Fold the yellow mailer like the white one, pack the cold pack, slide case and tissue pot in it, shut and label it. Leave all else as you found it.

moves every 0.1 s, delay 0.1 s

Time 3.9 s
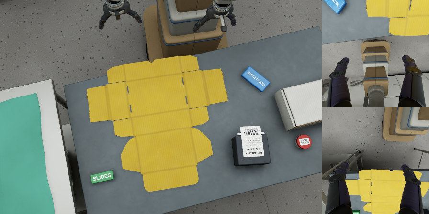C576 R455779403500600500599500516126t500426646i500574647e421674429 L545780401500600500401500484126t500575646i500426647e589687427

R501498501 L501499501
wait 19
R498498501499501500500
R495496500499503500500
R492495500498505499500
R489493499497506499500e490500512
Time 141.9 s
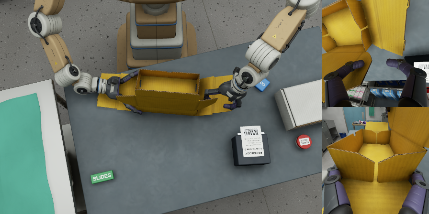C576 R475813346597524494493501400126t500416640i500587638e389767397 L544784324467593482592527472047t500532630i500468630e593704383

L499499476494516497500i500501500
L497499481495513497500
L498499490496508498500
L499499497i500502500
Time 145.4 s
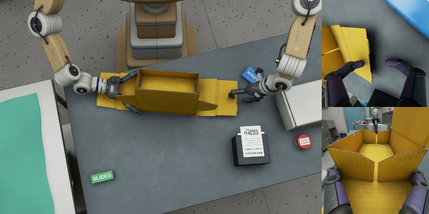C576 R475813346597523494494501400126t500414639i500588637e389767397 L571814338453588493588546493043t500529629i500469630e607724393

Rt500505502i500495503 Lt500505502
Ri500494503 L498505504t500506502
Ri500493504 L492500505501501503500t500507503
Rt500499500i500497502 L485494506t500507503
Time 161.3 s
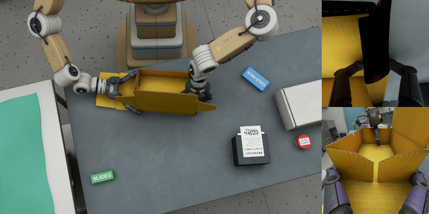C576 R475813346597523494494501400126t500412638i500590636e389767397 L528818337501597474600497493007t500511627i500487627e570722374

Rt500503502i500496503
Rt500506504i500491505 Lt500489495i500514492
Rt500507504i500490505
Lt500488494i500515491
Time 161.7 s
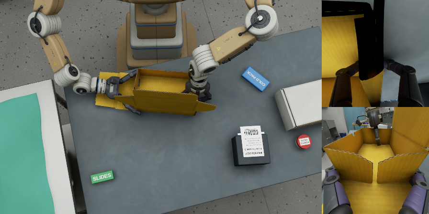C576 R475813346597523494494501400126t500412638i500590637e389767397 L528818337500597475600498492004t500509628i500489629e570722374

Rt500506503i500493504
hold
Ri500493504
hold
Li500516489
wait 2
L499499502494501500500t500490494i500515490
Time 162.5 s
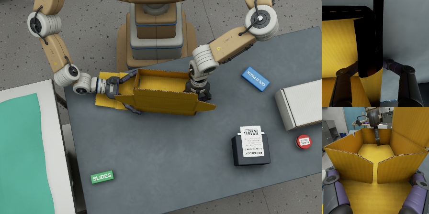C576 R475813346597523494494501400126t500413638i500589637e389767397 L529818337500597474600498492003t500509629i500489629e570722374

Rt500506503 L499500503487501500500
L500500504483501500500t500491495i500513491
L500501504482500499500e501506500
L500502504483500499500
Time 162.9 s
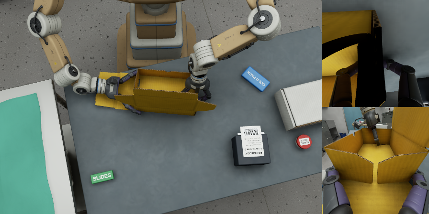C576 R475813346597523494494501400126t500414638i500589637e389767397 L528818337500592461600497492003t500509629i500489629e573724375

L499505504485500499500t500491494i500513491
L500508503488500499500
Rt500506504 L500509503489500499500
hold
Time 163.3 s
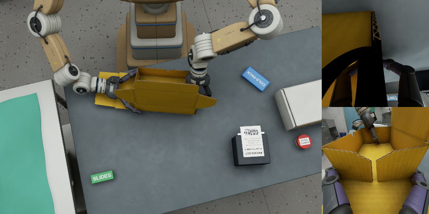C576 R475813346597523494494500400126t500413638i500588637e389767397 L528816338499587451600496492003t500509630i500489630e574723375

L500510502490500499500
Ri500494503
hold
Li500512491
L500511502492500498500
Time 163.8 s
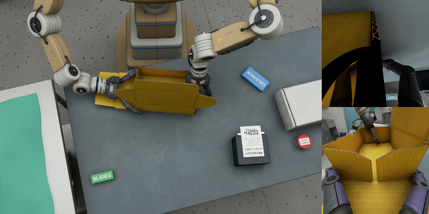C576 R475813346597523494494500400126t500412638i500588637e389767397 L528816338499587450600496492003t500509630i500489630e574723375

Rt500508504 L500511501493499496500
L499511501493498495500
L499511501492498494500
Rt500506504i500494504 L499511501491497493500
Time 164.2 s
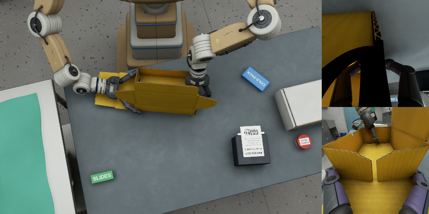C576 R475813346597524494494501400126t500413638i500588637e389767396 L528816338502588452599493492003t500509630i500489631e571724374

L499511501491496493500
L499509501492497494500
L500508501492497494500
hold
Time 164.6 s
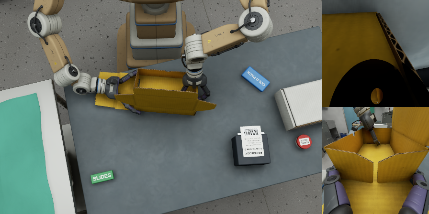C576 R475813346597524494494502400126t500413638i500589637e389767397 L528817338509587451599488495003t500511631i500491631e566725374

hold
hold
Rt500505503i500495503 L500506501494501501500t500494496i500505495
Rt500504502i500496502 L500503502495502505500t500500501i500498500
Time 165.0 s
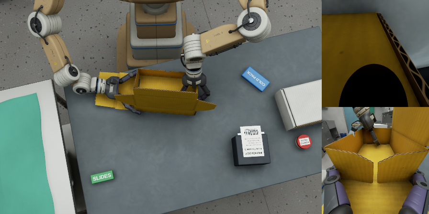C576 R475813346597524494494502400126t500413638i500589637e389767396 L528817338510586450599487496003t500511631i500491631e565726374

Ri500497502 L501498502495502506500t500502500i500495500
Rt500504502 L500491502497503507500t500503499i500492499
Rt500506503i500495503 L500482504500503506500t500510498i500485498
Rt500506503i500492504 L501472505505502503500t500521498i500476498e511478501
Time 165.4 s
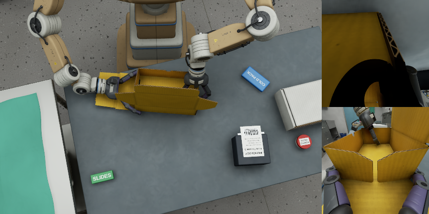C576 R475813346597523494494501400126t500414638i500589637e389767397 L528815338499587451600497493014t500517633i500486631e575723375

L501463508512501502500t500521498i500476498e508469501
L502459511517500503500t500513499i500480498e509468502
Rt500505503i500493504 L502462510517500503500t500501500i500496500e508471504
Rt500506503i500491505 L502471508513500502500t500496501i500504501
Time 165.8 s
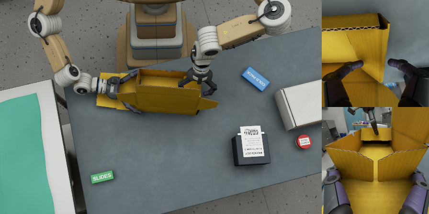C576 R475813346597523494494501400126t500415639i500588637e389767397 L528802341495593465600502492056t500537631i500464630e578712376

L501482505508500501500t500496500i500507501
Ri500492505 Lt500497499
Rt500504503i500493504 Lt500499499
Rt500504502
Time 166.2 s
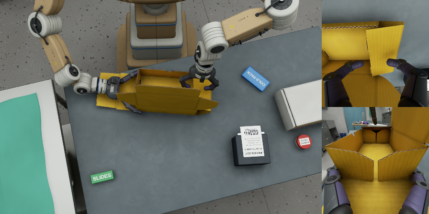C576 R475813346597523494494501400126t500415639i500588637e389767397 L528794343493597476600505492049t500533631i500467630e579706377

Rt500502502i500495503 L502499502500500501500
Rt500502501i500497502 L508499501502500507500
Rt500501501i500498501 L516500499503500514500
Ri500498501 L524500497504500521500
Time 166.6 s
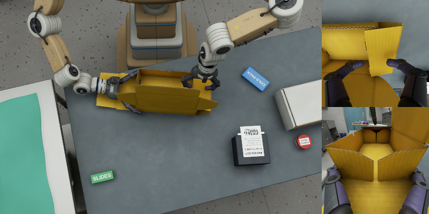C576 R475813346597523494494501400126t500414639i500589637e389767397 L530794343487597478599512492048t500533630i500468630e583707378

Rt500501500i500498501 L527502496505500526500
Rt500501500 L520507497505500527500
Ri500498501 L511513498504501526500
L499517499502501522500
